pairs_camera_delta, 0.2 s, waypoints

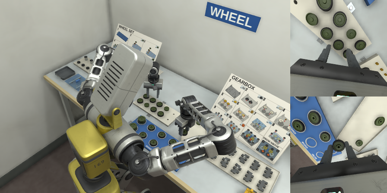R 203 180 1203, 0 73 69, 77 -44 46, 38. L 49 -7 1449, 0 73 68, -99 -10 11, 49. Base. Camera 1045, 0 -73 -68

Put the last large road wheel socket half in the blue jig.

R: position x=-42 y=+21 z=-21 rotation rx=-0.2 ry=-0.2 rz=+0.3 grip=-10 | L: position x=+0 y=+0 z=+0
